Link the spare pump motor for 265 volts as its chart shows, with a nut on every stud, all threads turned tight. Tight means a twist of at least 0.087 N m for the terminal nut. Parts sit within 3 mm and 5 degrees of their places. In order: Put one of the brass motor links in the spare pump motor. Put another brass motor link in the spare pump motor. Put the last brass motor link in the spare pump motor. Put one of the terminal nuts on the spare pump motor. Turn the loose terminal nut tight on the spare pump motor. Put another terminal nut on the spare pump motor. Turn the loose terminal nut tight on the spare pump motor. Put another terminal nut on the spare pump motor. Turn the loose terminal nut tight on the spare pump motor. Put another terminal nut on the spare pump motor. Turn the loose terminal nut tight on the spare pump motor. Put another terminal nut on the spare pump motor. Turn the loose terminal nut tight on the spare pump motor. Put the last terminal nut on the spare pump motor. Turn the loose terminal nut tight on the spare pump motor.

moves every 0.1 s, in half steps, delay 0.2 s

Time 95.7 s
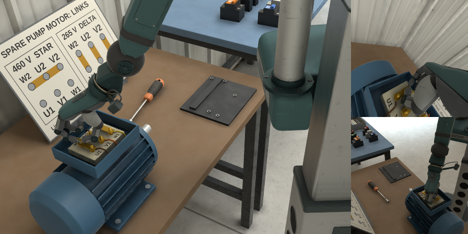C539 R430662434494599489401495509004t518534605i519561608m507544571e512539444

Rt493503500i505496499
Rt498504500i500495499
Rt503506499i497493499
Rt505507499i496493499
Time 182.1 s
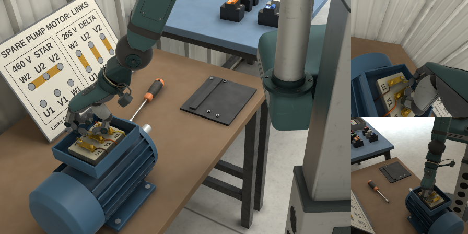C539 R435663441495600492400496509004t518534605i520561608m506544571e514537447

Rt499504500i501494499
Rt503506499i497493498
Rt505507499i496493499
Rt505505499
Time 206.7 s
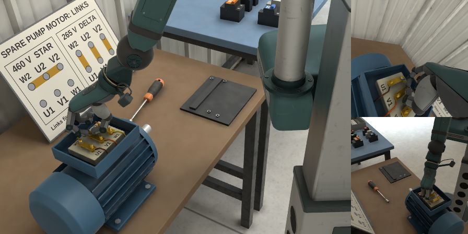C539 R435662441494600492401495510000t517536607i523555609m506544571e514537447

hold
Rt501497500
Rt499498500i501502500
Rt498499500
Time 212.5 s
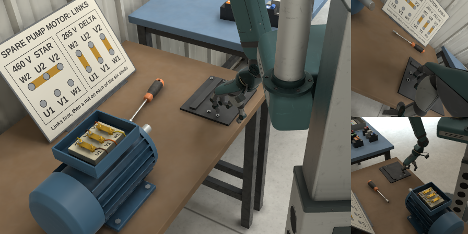C539 R519706504505600495430507571043t515507618i515587619m507544574e523566506

R499506502
hold
hold
R501500498
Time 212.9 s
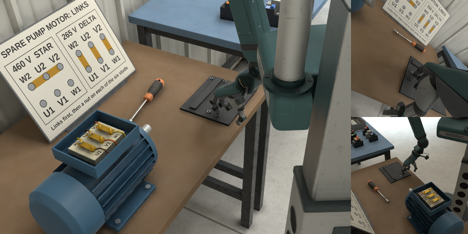C539 R519708504505600495430507571043t515507618i515586619m507544574e523568506

Ri500500501
hold
hold
R504502496
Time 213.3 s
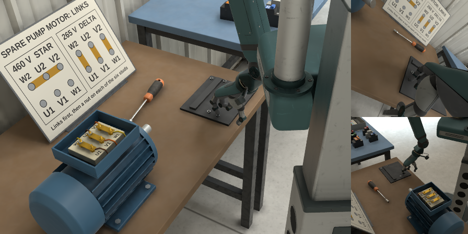C539 R519708504505600495430507571043t515507618i515587619m507544574e523568506

R509502491
R510500489i501499500
R509500491
R507494495
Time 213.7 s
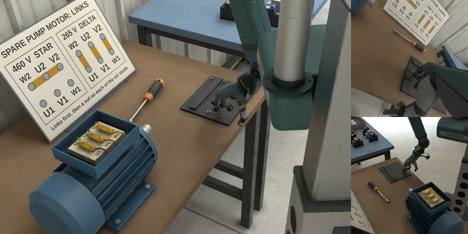C539 R520707503505600495430507571043t515507618i515587620m507544574e523569506

R503486499t500503497i500495493
R495488506502500501500t502512488i501488488
R490494515503500504500
R482498527504502504500t501510491i501491494
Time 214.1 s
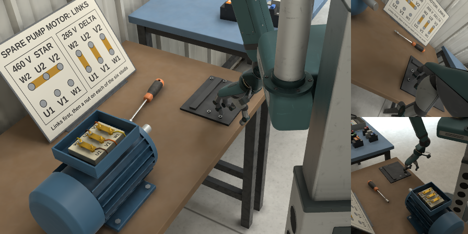C539 R521706502505600495430507571039t515509617i516583616m507544574e523567506

R477500533504502504500t501507497i501493499
R481500529504502504500t501510499
R488498521504502504500i501495500
Rt500504500i500499499
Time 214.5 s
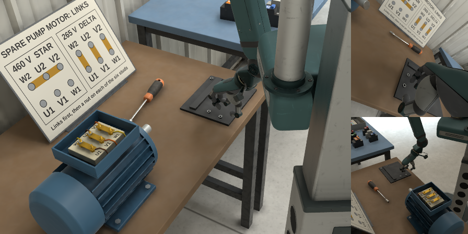C539 R517705508502600498430502572020t517522607i517570608m507544574e524567506

R498500504t500499499i501494498m500500499
Rt500498500i500497500m499500500
Rt500501500
Rt500501500i500499500
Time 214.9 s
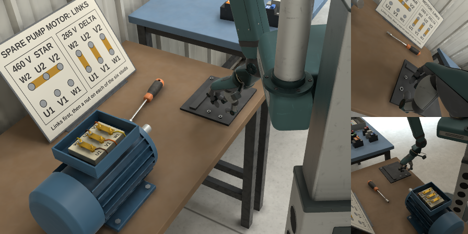C539 R516705510500600500431500572013t517527606i518566607m507544574e524567507

R500502500t500508498i501492497m500500498
R494514499500498500500t500501499i500498499m501500500
R490524497502496501500t501505498i501495498m501500498
R490526497t500498501i499504502m500500502
R494522499m500500501
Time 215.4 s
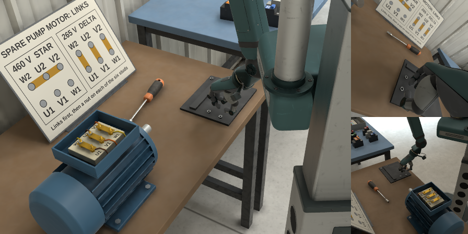C539 R515707510500600500431500572006t517531605i518560606m506544573e524568507

R498516499
R500508500
hold
hold
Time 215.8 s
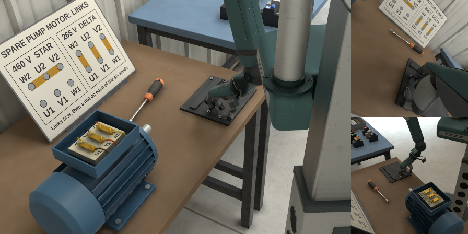C539 R514711510500600500430500571009t517530606i518564608m506543574e522573507

R500500500t500504500i501495500
hold
Rt500504500i500495500
Rt500503500i500495500
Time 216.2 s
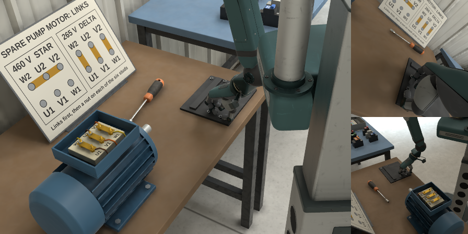C539 R514712510500600500430499571007t517531606i518562608m507543574e522574507

Ri500495500
Rt500502500i501495500
Rt500502500i501495499
Rt500500499i500498498
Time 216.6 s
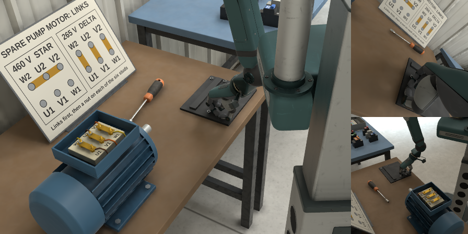C539 R514712510500600500430499571000t517535606i518557608m507543574e522574507

Rt501502498i501497498m500500497
hold
Rt501505498i501496499m500500497
Rt500504498i500496498m500500497
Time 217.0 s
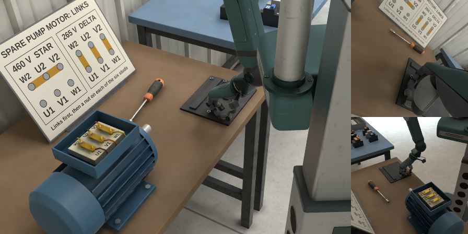C539 R514712510500600500430500571001t518534606i519555608m507544573e522574507

Rm500500497
Rm500500497
hold
Ri501496498m500500497
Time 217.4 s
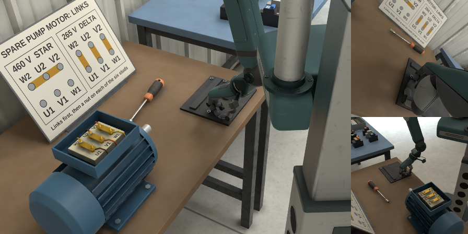C539 R514712510500600500430499571000t518535606i519555608m507544569e522574507

R500492500
R500482500
R497466496500498500500m500501498
R491450491500496500500
R477438480500490500500
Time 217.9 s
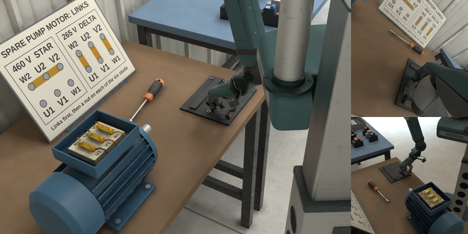C539 R514710510500600500430500571000t518535606i519555608m507544566e522572507

R461430470500486500500
R450428462500482500500
R443430458498480499500
R438430458498480499500
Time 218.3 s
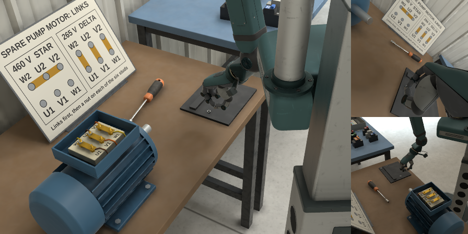C539 R509697506499600501425499566000t518535606i519555608m507545564e522558500

R438430458500480500500
R443430452500480500500
R446432447500480500500
R445432444500478500500
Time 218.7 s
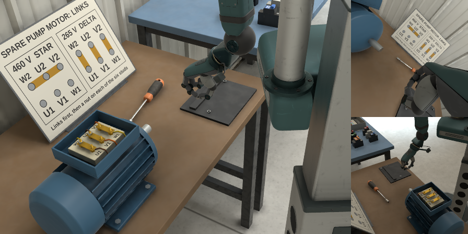C539 R496682497500600500416500554000t518535606i519555608m507545564e522541485

R444434446500478500500
R440438446500478500500
R435442446502478501500
R433448442502478501500
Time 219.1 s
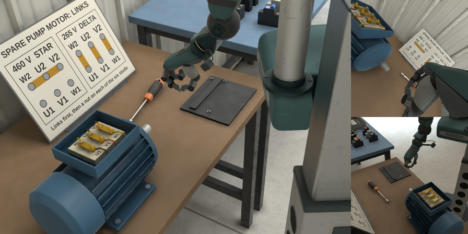C539 R485667486500600501408500539000t518535606i519555608m507545564e527528471

R429452440501478498500
R428460438501480498500
R426470437500480500500
R423482435502480501500
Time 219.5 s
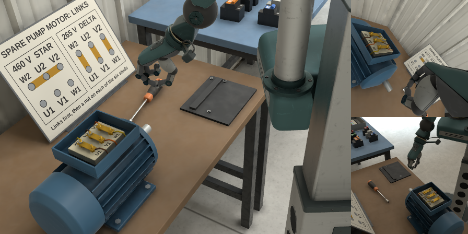C539 R470655475501600503403500523000t518535606i519555608m507545564e532521461

R422490432502480501500
R422498432502482501500
R426504434502484501500
R440518446502486501500
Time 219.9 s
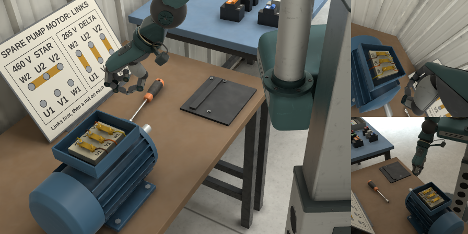C539 R454650462501600504400500508000t518535606i519555608m507545564e528523455

R455530460501490503500
R478532478
R494528490
R499516497500500500500
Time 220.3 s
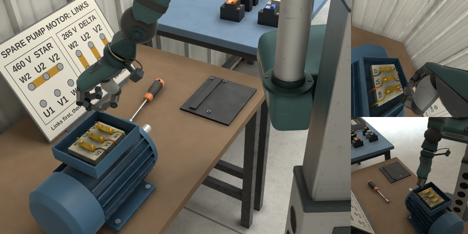C539 R440654451500600505400500498000t518535606i519555608m507545564e520530450

hold
hold
hold
R501506498496508500500
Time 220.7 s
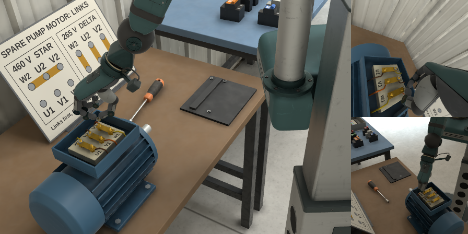C539 R439658449500600505400500497000t518535606i519555608m507545564e518533450

R501510498491514500500
R500510500493510501500
R500508500
R500506500
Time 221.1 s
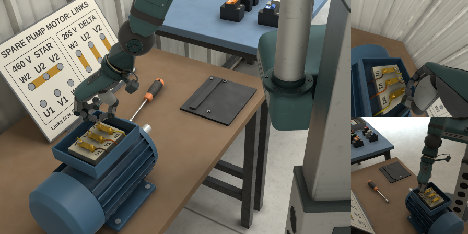C539 R439659449500600501400500503000t518535606i519555608m507545564e517533450

R500504500
R500506500
R500506500
hold
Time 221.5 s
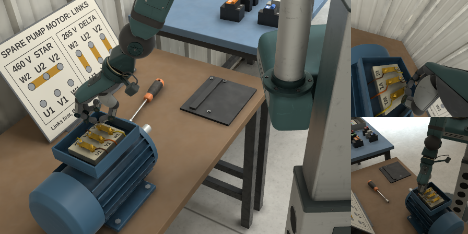C539 R439661449500600500400500504000t518535606i519555608m507545564e516534450

hold
R502502501496506500500
R502502501492512498500t500503499i500497499
Rt500501500i500499500
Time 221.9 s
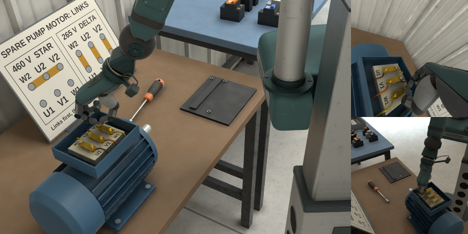C539 R439661449499600500400499504000t518535606i519555608m507545564e516535450

Rt500499500i500501500
Rt500496500i500503500
Rt500494500i500506500
Rt500497500
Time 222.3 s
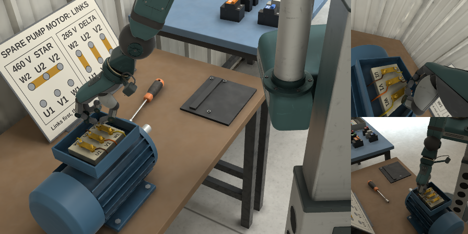C539 R439661449500600496400500509001t518534606i519555608m507545564e516535450

Ri499505500m500499504
Rt500501500m500500506
R500500500499502502500t500501500m500500506
R502500496499502506500m500500506
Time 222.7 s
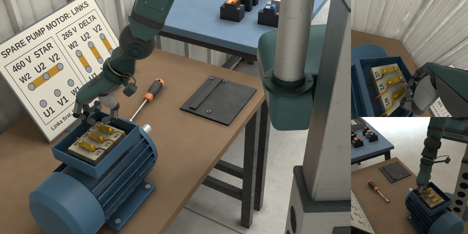C539 R439662449500600496400500509007t518531606i518561608m507544566e516535450

R504502496500500509500
hold
R501502498m500500502
hold
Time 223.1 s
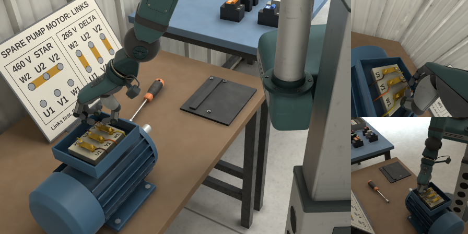C539 R439662448496600496401496509007t518531606i518562608m507544573e516535450

hold
R500498500
hold
hold
hold
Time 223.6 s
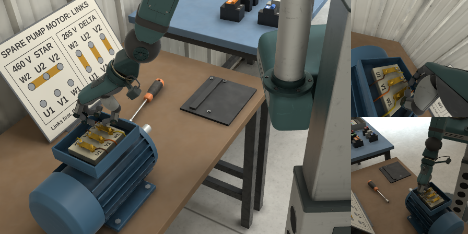C539 R439662448496600496400496509007t518531606i518563608m507544574e515535450

Rt500505500i501494499
hold
hold
Ri501495500
Rt500497500i500498500
